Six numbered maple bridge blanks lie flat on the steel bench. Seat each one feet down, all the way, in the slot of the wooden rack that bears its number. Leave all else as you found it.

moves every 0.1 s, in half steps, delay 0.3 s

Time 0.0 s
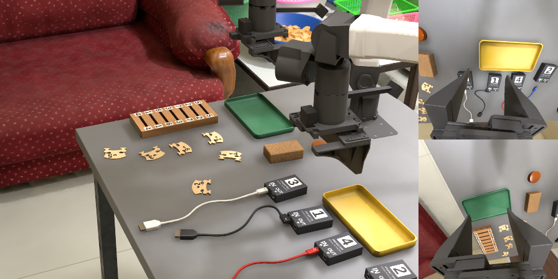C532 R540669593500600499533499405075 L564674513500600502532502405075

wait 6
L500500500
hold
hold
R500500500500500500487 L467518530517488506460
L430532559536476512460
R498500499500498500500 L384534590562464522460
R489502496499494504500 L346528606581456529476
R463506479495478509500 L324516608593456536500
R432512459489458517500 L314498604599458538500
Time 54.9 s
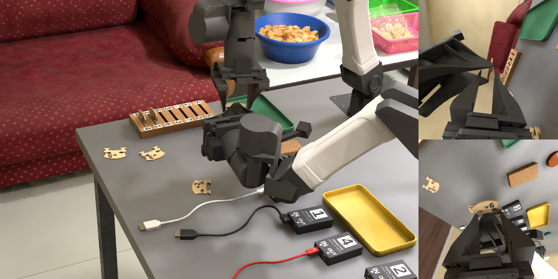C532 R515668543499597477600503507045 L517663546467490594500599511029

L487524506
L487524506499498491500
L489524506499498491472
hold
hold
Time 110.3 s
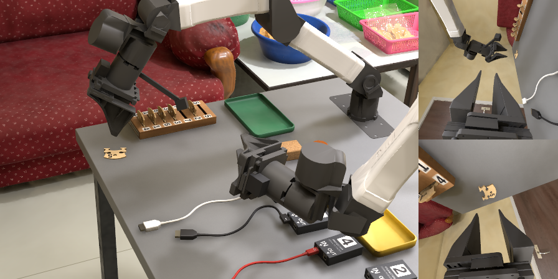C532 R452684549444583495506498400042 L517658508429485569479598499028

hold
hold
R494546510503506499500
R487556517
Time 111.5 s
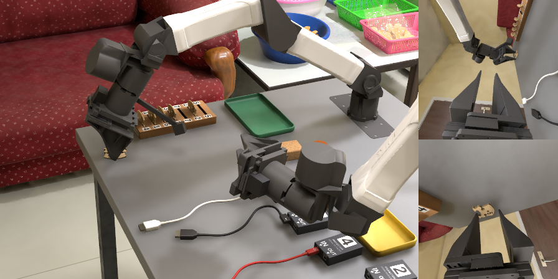C532 R452696548446584497504499400042 L517658508429486569479598499028

hold
R511562521
R513562522506506490496
hold
hold
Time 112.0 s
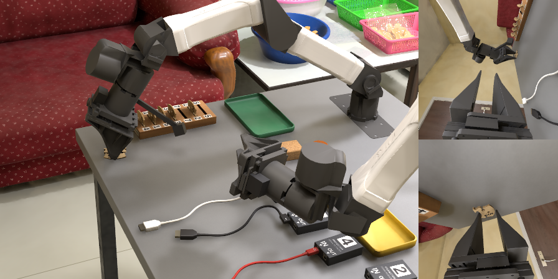C532 R452697548446584497504499400027 L517658508429486569479598499028

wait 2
R507516520502502501500
R504476517500500511500
R521468512499498513500
R539470509500496511500
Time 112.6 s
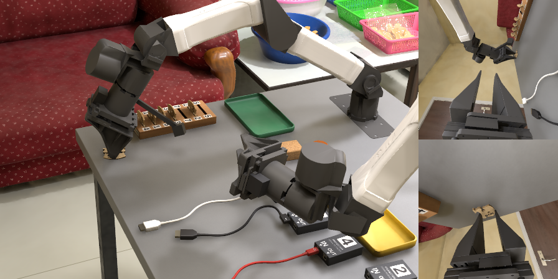C532 R451696548446584497504499400027 L517658508429486569479598499028

R555474513502496507500
R560476512
R554480514500500506500
R547480512498502506500
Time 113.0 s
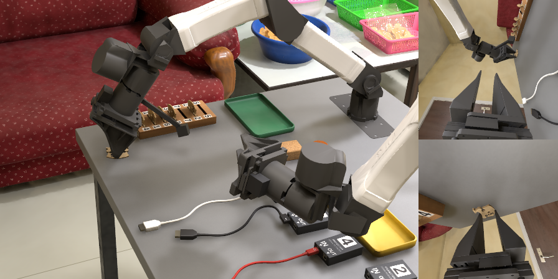C532 R454696549444582496504498400027 L517658508429486569479598499028

R536482507
R525482503498502506500
R517482500
R510482497499502504515
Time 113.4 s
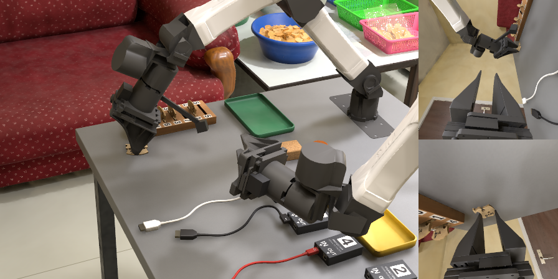C532 R464696552445583497505499400027 L517658508429486569479598499028

R508480497499500504500
R510480497502496501500
R522486500511480489500
R533492504520460476500
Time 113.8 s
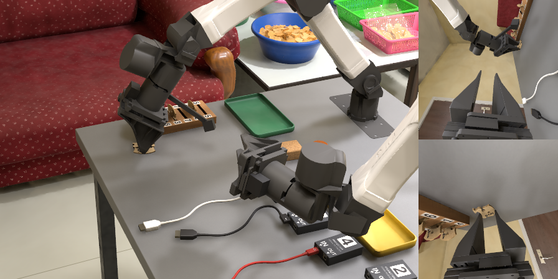C532 R467696553445583497505499400027 L517658508429486569479598499028

R534480517533430465500
R527470525540406462500
R523476530544388459500
R532488534545376455520
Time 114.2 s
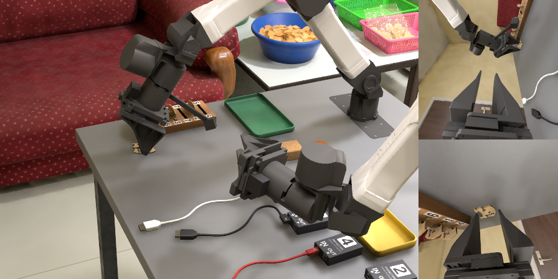C532 R468696554447585497508501400042 L517658508429486569479598499028

R535500531543370454500
R536506529538368457500
R534512524531368458500
R529518520525372462500
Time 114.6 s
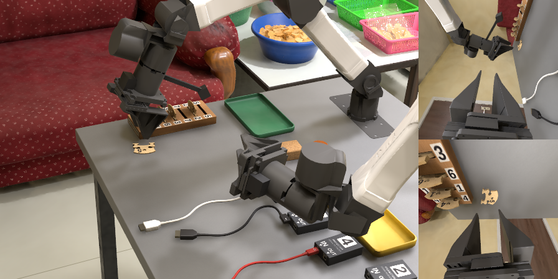C532 R467687555457590492547515413046 L517658508429486569479598499028

R523524513517380466500
R521532508512392468500
R519538505507412471500
R518542505505432476500
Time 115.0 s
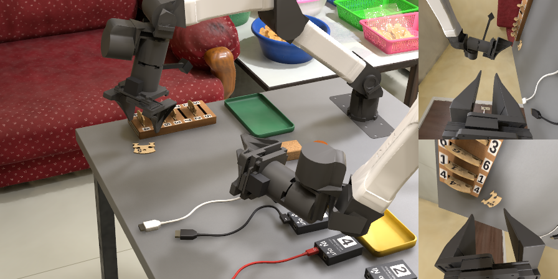C532 R468685557472595489583519448062 L517658508429486569479598499028

R518546505502454477500
R511538504501474485500
hold
R499520502498494493500
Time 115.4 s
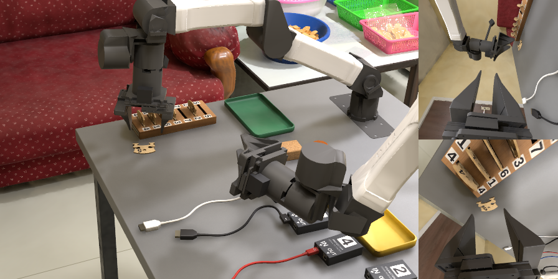C532 R468687557488598486599512495062 L517658508429486569479598499028

hold
hold
hold
hold
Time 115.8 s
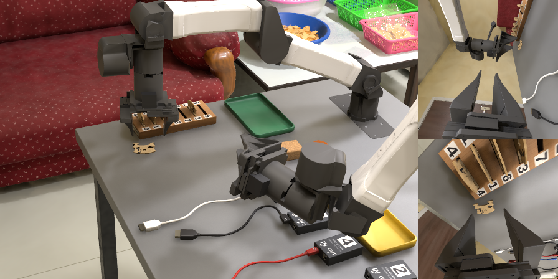C532 R470690557495599487600506505062 L517658508429486569479598499028

R510516495483492489500
R506518485467486485500
R502514484452482486500
R502510490449484487500
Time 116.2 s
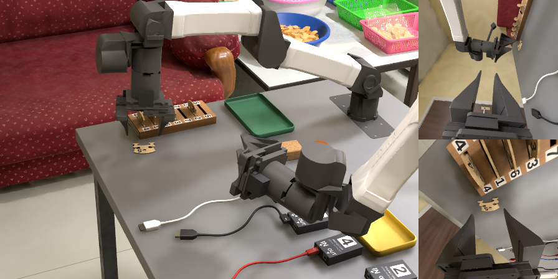C532 R467690556491599485599509505062 L517658508429486569479598499028

R501510498457488488500
R500506500
R501506496481494495500
R503506493491494496500
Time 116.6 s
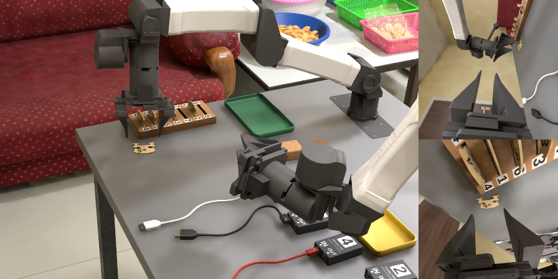C532 R467690555496595471599507509062 L517658508429486569479598499028

R502506494
hold
R503508497
R509516499498498493500
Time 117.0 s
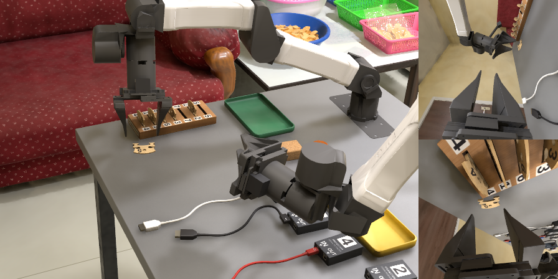C532 R466690556498592461599506509062 L517658508429486569479598499028

R511518500
hold
hold
R517498506514502497500
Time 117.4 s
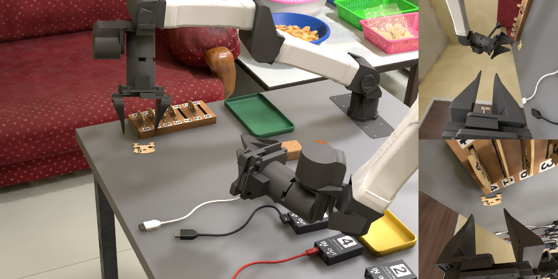C532 R465689556496591460599508510062 L517658508429486569479598499028

R520480514530506501500
R525472518541508505500
R528470515545508505500
R530468505537506504500
R521466502526504506500
R515466506514504503500
hold
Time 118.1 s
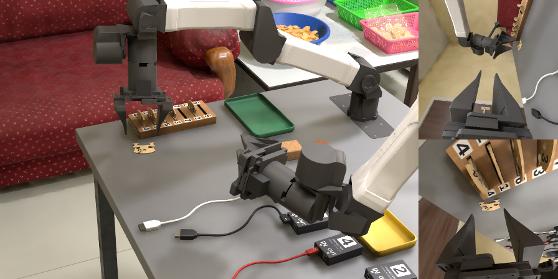C532 R467690557496596471599507510062 L517658508429486569479598499028

R513468511
hold
hold
R505502515503506497500
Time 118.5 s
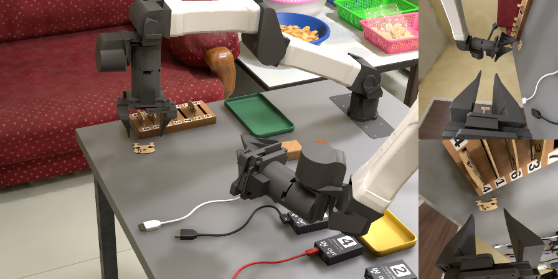C532 R468690555495598479599507511062 L517658508429486569479598499028

R496534522505508493500
R491558522
R489574517
R485548516503506497500
R482512513500506506500
R488502510
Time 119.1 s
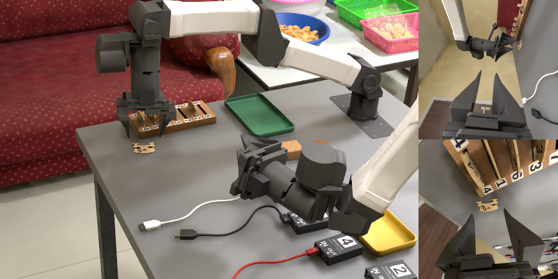C532 R467692556495598480599507510062 L517658508429486569479598499028

R495506509500504504500
R493490508
R489480506
R491484507500504506500
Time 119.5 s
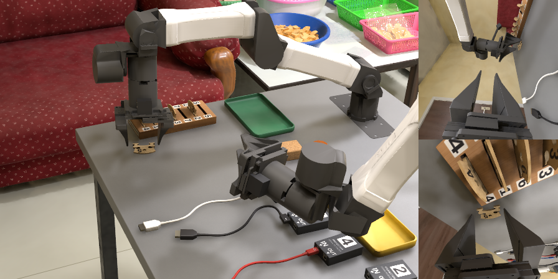C532 R468698557498598481600503509062 L517658508429486569479598499028

hold
hold
R495488509501504503481
hold
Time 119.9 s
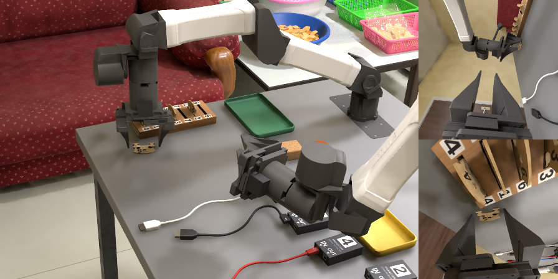C532 R467697557496598480599506509062 L517658508429486569479598499028

R493488508
R493488508500504504496
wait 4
R506450500500526504500
R520416493500552506500
R535398486499592504500
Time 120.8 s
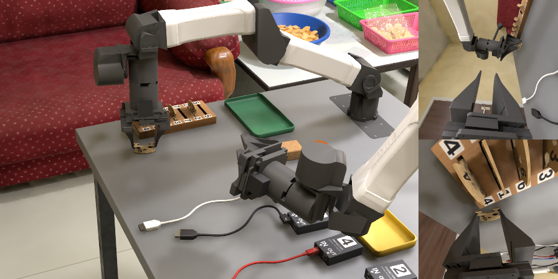C532 R467697557497598481599505509044 L517658508429486569479598499028

R546386479496624505500
R553384467492644505500
R558396460488654504500
R551418455483656504500
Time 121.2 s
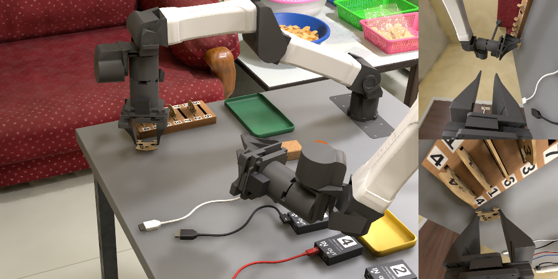C532 R469695557495598482600504495044 L517658508429486569479598499028

R543438450481658504500
R533448446479656505500 L495486492499494502500
R525446441474656507500 L488492493498490499500
R515442437470654510500 L466512504495482496500
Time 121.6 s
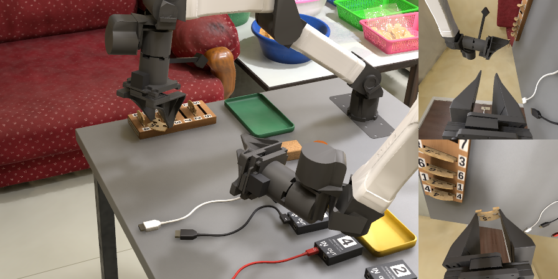C532 R478680552484598485574502432044 L517658508429486569479598499028

R507436436466654515500 L440536522492472493500
R496434438464652516500 L409550549488462491500
R491436441461648517500 L386562579485454490500
R486442447461636517500 L383574599483458487500
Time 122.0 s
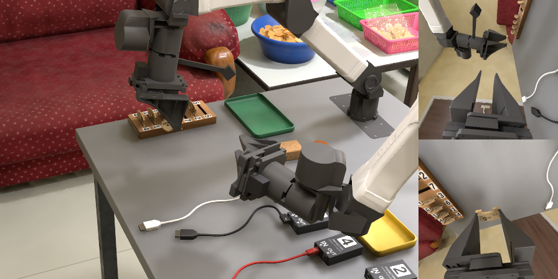C532 R484677545478597491516494402044 L516658508427486567480598498028

R486446454464622516500 L392578598482462485500
R486452465468600516500 L409568581486472486500
R487456473475578516500 L426554559489480489500
R489462483 L447542538492488493500
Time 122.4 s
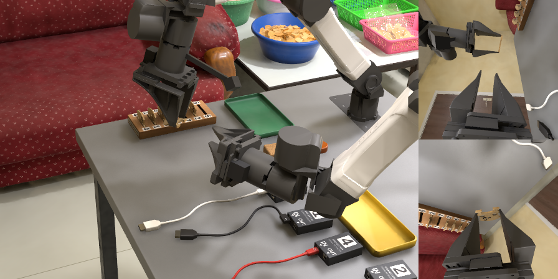C532 R485672539470595494463482409044 L505660518419487558479598494028

R494468489 L464536522494492493500
R495472492494518510500 L477534510
R498476495496508509500 L483532504
R500476496 L488532504496496494500
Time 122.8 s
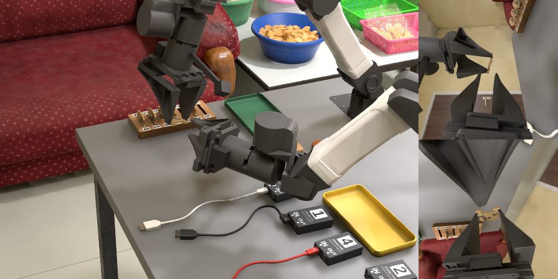C532 R484668535465594496431472434044 L495663531415489551481598489028

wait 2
L491532514493502495500
L489534524493506495500
L479536533493508495500
L472538541
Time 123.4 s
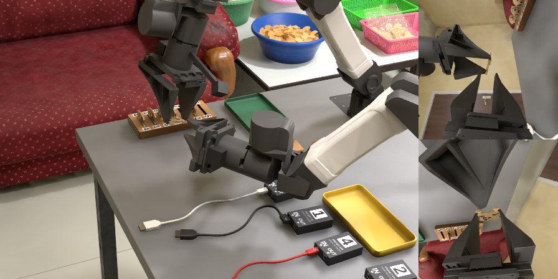C532 R484668534464593497428470437044 L494663532414490550482598489028

L467540541493504495500
L467542537494500493500
L474540529494498493500
L481538521
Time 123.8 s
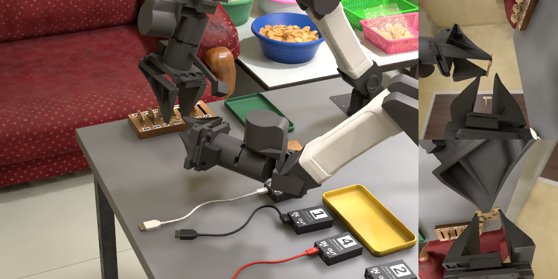C532 R484668534464593497428470437044 L492663533415489551481597489028

L486536514
L490532509
hold
hold
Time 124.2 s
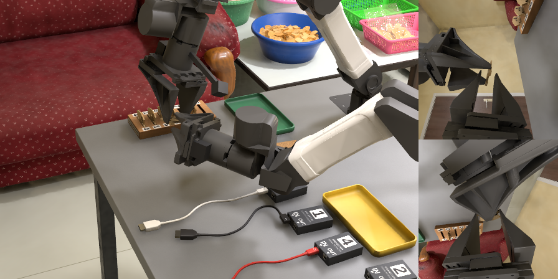C532 R484668534464593497428470437044 L487663537415488552480597489028

L493534506495498496472
hold
L493532506
hold
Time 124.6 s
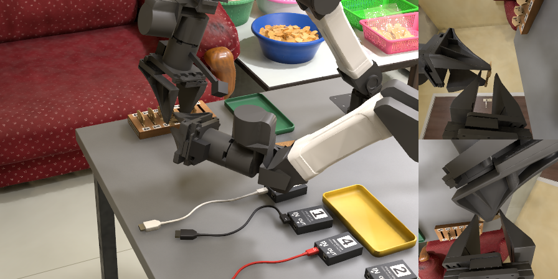C532 R484668534464593497428470437044 L487663537415488551480597489028

hold
hold
R500476496497502507512
hold
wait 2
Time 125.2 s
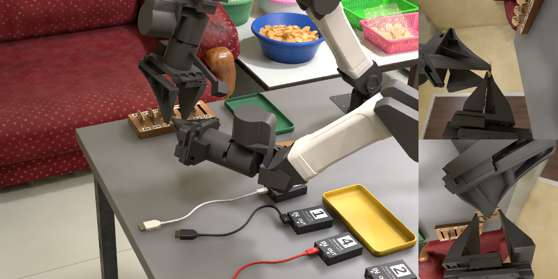C532 R484668534464593497428470437044 L487663537415488551480597489004

R516470498487498499512 L507496503500504504500
R544456498468492483500 L534430500512518524500
R573432500442486467500 L568384500520532542500
R597398505414480456500 L606354504525546557500
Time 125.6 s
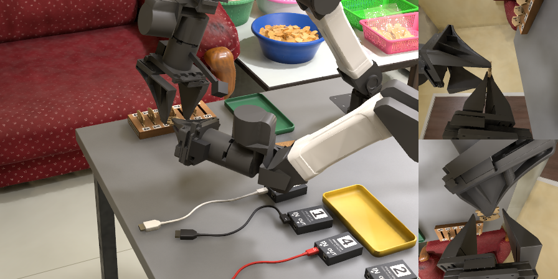C532 R484668534464593497428470437056 L487663537415488551480597489004

R606378519399478455500 L621356508528554562500
R608372526395476460500 L614372509528554562500
R601384522405476468500 L597390509525548557500
R589404515419476476500 L583414508520540548500
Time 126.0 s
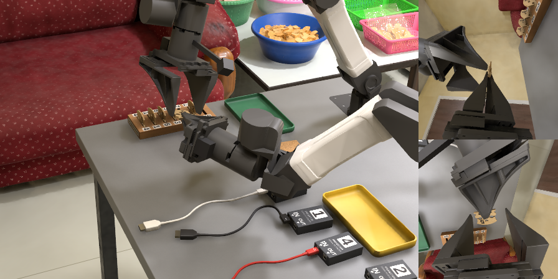C532 R490663536476594475426466442068 L493659538422478559470595496004

R569428509438480483500 L565442510514532535500
R552450509 L549466517510524525500
R540466507474490494500 L536492518505518515500
R528474506485494499500 L521510517
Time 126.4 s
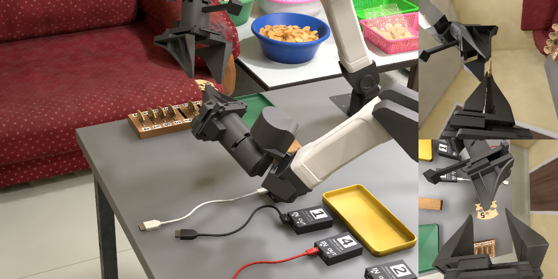C532 R499651541490581443423457452068 L504647540440458569452587512004

L510518512501508503500
R518482505495498502500
L507514509
hold
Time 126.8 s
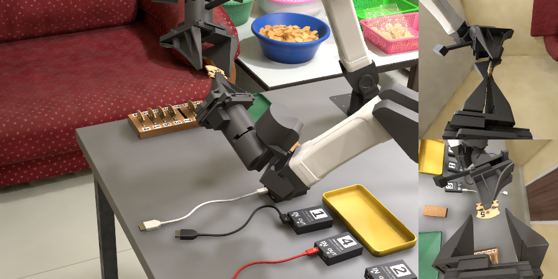C532 R503648543498572430423455456068 L509641541451450571445581519004

hold
R513482505497500503468
hold
hold
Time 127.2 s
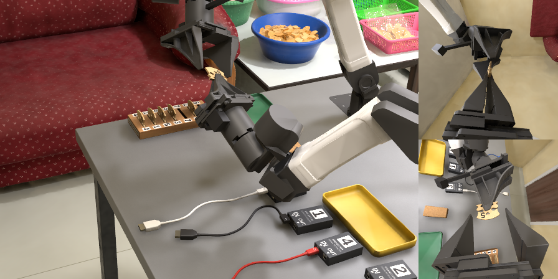C532 R503648543498572430423455456068 L509642541451450571445581519004

hold
hold
hold
R513482505497500503490
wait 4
L507512509502506501513
hold
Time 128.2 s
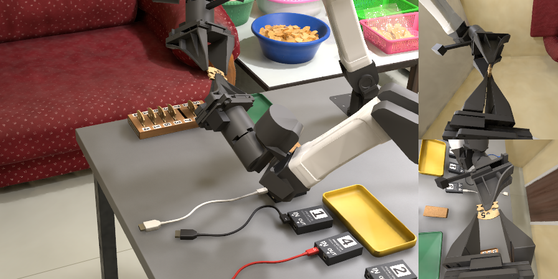C532 R504647543498572430423455456044 L509641541451450571445581519004

hold
R511484504
R507498520503492508500 L508506497500504500512
R498520551518478520500 L510492474499500497500
R492544589537458544500 L502502445494490487500
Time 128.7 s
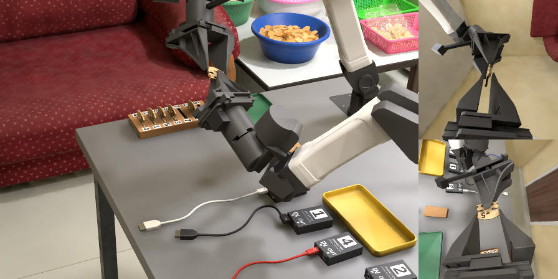C532 R504647543498572430423455456044 L509641541451450571445581519017

R483564624558436573500 L490530415489476472500
R478586641575418589500 L482534386484462464500
R475600643589402592500 L482526369482450463500
R470598640597396588500 L493524369480446462500
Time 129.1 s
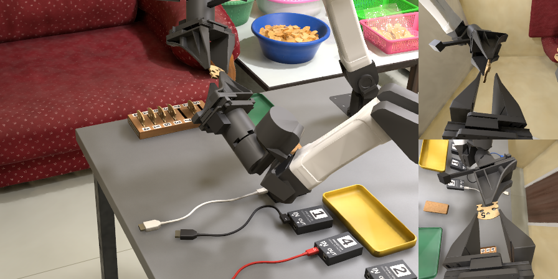C532 R504648546497574433428452450044 L509644540449453572448583518029

R464586645599394583500 L509526381479448464500
R456564644600396575500 L521530401480456469500
R448546634596402567500 L525532418480462473500
R448538619588414555500 L522528436484470479500
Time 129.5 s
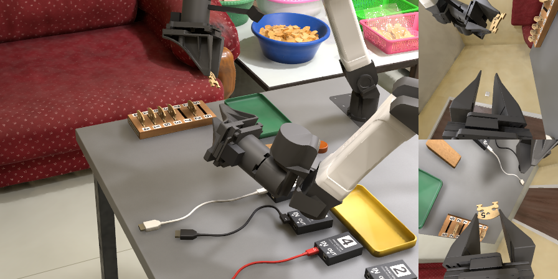C532 R502661562488589456470454416044 L508652523429470564464593503029

R452540602577428545500 L517520451489478485500
R463544580560446534500 L509508465
R475546555542464525500 L505500476
R486548531527478514500
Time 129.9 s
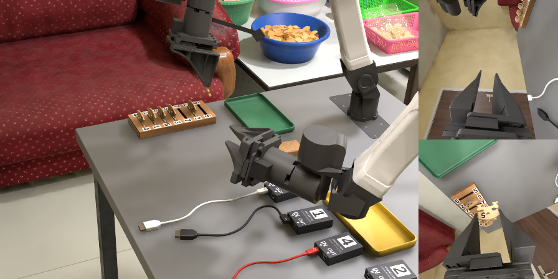C532 R499671578477596483514486402044 L512656513417484554476597492029

R495552513515486506500
R499546504508492501500
R498532499505494498500
hold
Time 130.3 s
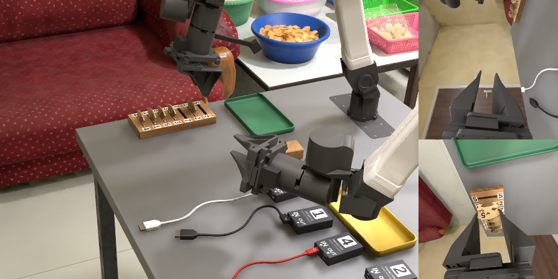C532 R497682589470595502538514408044 L514659509414490550482598488029

hold
R498518499
hold
hold
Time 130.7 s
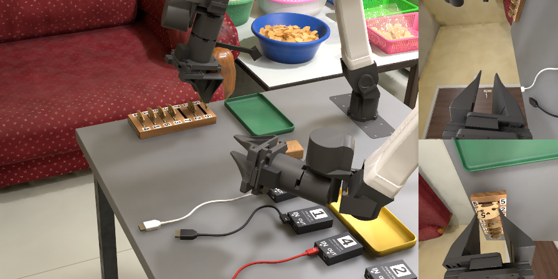C532 R498685589469595503539515409044 L514659509414490550482598488029

R491520496500496500500
R483524494496496500500
R484528492
R488532493496496499500
R490530492497496497500
R494528493
R498526495498496495500
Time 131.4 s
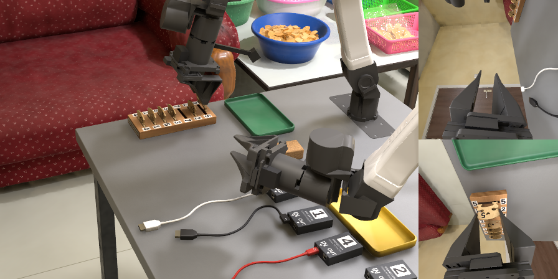C532 R497686589469595502539515409044 L514659509414490550482598488029

R498522495
hold
hold
R497520492
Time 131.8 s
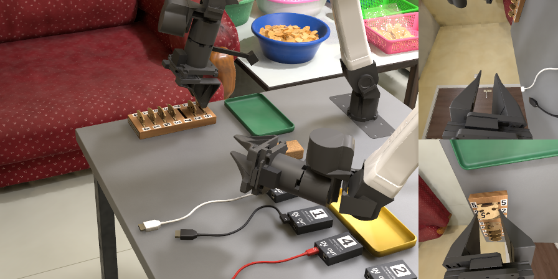C532 R496688589470595502539514409044 L514659509414490550482598488029

R497522490495498496500
R494522487492506499500
R492520482489512500500
R491522477487516499500 L501488487497496501500
R493520478485514499500
R494516483484508496500
R496510488482500495500
R494502487480494501500
R492494486480490507500 L502488490
